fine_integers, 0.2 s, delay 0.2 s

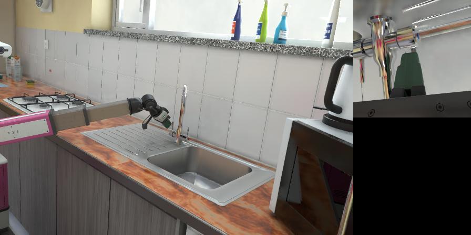R 389 848 997, 15 71 -69, -98 20 0, 0. Camera 1486 -307 1430, -65 72 -24, 72 68 10
38934,84848,99718,-15388,18910,6540,0

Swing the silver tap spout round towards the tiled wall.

41017,79146,106648,-13700,18687,6620,0
